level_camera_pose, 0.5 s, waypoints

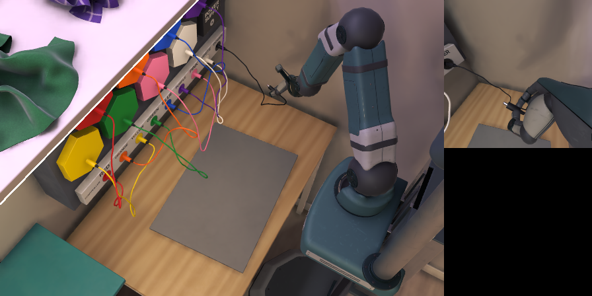R 192 1201 1031, -63 77 12, 53 31 79, 1, tips 18 35 106, 19 56 107, 7 45 63. Base. Camera 1493, 1 83 55, 100 -1 0
R548800508437577512553531579001t500500500i500500500m500500500 B500500500

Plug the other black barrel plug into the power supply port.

R544768518435576508562547563000t502518489i504484489
